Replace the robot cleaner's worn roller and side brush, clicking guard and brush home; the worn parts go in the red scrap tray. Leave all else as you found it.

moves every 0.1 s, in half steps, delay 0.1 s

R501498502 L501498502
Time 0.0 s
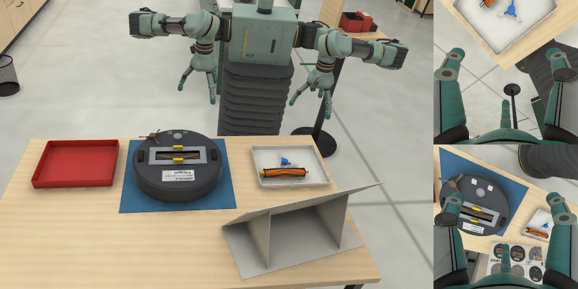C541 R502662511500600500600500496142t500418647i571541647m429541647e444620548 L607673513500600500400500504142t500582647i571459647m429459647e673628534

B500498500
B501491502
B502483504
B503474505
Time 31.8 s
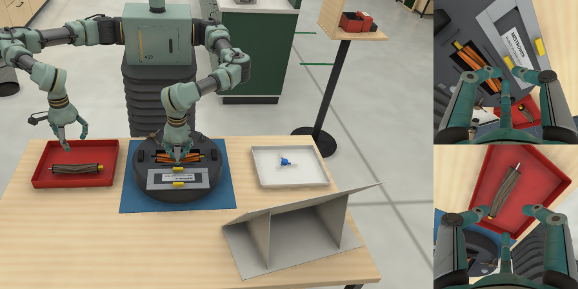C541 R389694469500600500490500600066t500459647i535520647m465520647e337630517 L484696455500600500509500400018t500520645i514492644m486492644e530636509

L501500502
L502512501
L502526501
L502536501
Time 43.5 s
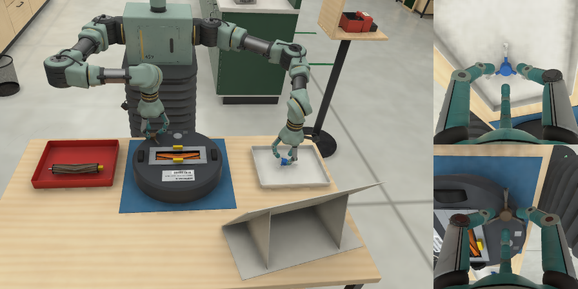C541 R456703496499600500540500592043t500470647i526515646m474515646e386641494 L587722490500600500526500403044t500530647i526484646m475485646e589647560

R497516503 L498516501
hold
hold
hold
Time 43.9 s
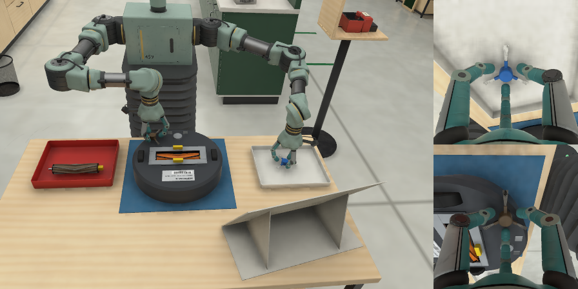C541 R456706497500600501540500591043t500470647i526515646m474515646e385644494 L587726490500600500526500403044t500530647i526484646m475485646e589649559

Rt500506500i496498501m504498501 Lt500495500i496503500m503502500
hold
Rt500506500i496498500m504498500 Lt500495500m503502500
Rt500506500i495497500m505497500 L497496503t500495500i496502500m503502500
Rt500506500i495497500m505497500 Lt500495500i496502500m503502500
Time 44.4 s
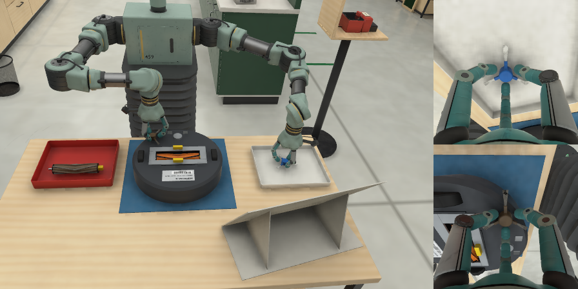C541 R456706497500600501540500591033t500477647i522513647m478513647e385644494 L587726490500600500526500403035t500525647i522487646m477487646e589649559

Rt500506500i495497500m505497500 Lt500495500i496502500m503502500
Rt500501500i495497500m505497500 Lt500495500i496502500m503502500
Rt500500499i495497499m505497499 Lt500495500i496502500m504502500
Rt500503499i498499499m502499499 Lt500495500i496503500
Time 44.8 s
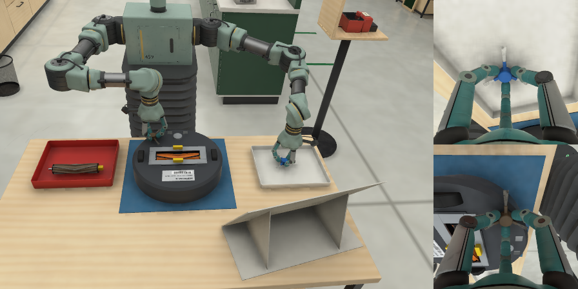C541 R456706497500600501540500591024t500480648i517510647m483510647e385644494 L587726490500600500526500403025t500518647i518489647m481489646e589649559

Rt500514494i487493493m513493493 Lt500499500i499501500m501500500
Rt500524489i476486484m524486484 Lt500490495i488507493m512507494
Rt500530482i467481474m533481474 Lt500480489i476514484m524514485
Ri468481475m532481475 Lt500473483i468519475m532519476
Rt500528483 Lt500475484
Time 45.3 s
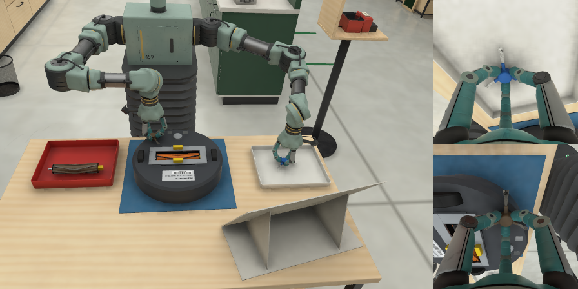C541 R456707496500600500540500591019t500483647i516509646m485509646e385644494 L587726490500600500526500403020t500516646i515490646m483490646e589649559

Rm531482476 Lm531517477
hold
Lm532516477
hold
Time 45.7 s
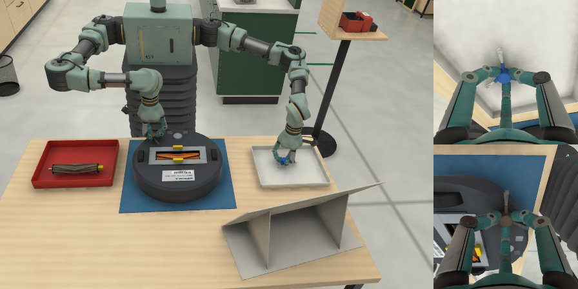C541 R456707496500600500540500591019t500483646i515510646m485508646e385644494 L587726490500600500526500403018t500514645i515490646m483491645e589649560

hold
R499488504 L499486502
R499482504i469479475m531483476 L499472504
R499472504 L499450504
R497468503t500525486i471480478m529485480 L497432503t500477486m532515477
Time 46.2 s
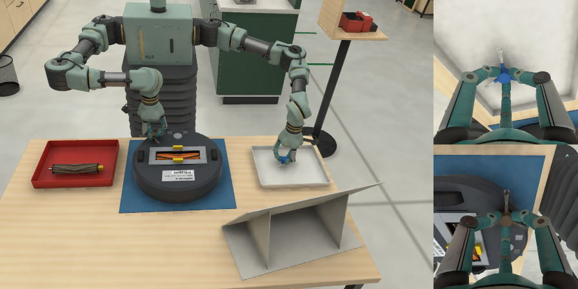C541 R456705496500600500541500591019t500483646i516510646m485508646e386643494 L587723490500600500526500403018t500514645i515490646m483491645e589649560

R497460503t500520490i477483485m522488486 L498428501
R498456501i477483484 L496438501
R498466501 L498460501
R498482501i476484484
